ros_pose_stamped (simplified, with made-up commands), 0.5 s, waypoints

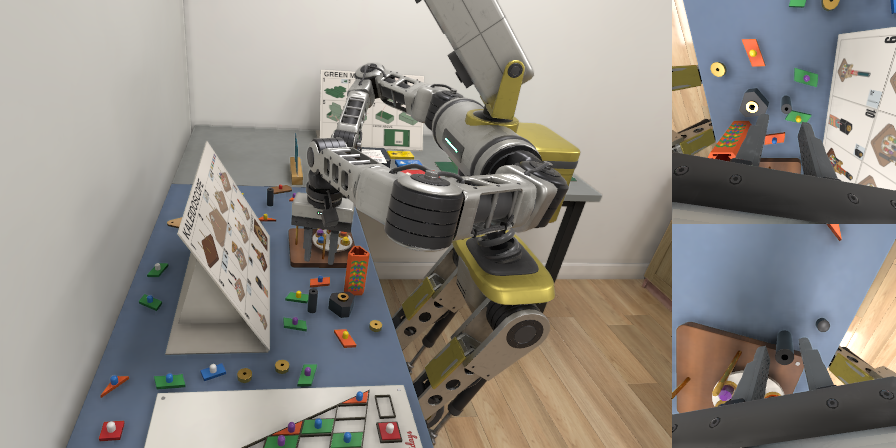R 294 -235 48, 0 0 -100, -86 -51 0, 35. L 380 114 152, 0 0 -100, 97 -22 0, 35. Base. Camera 489 899 675, -15 -86 -49, -99 12 9
right_pose: {position: {x: 0.2939, y: -0.2350, z: 0.0475}, orientation: {x: 0.868, y: -0.497, z: 0.000, w: 0.001}}
right_gripper: {position: 0.0352}
left_pose: {position: {x: 0.3801, y: 0.1144, z: 0.1519}, orientation: {x: 0.782, y: 0.623, z: -0.001, w: 0.001}}
left_gripper: {position: 0.0352}
base: {forward: 0.0000, left: 0.0000, turn_left: 0.000}

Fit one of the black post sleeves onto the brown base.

right_pose: {position: {x: 0.2940, y: -0.2353, z: 0.0459}, orientation: {x: 0.867, y: -0.498, z: 0.000, w: 0.001}}
right_gripper: {position: 0.0152}
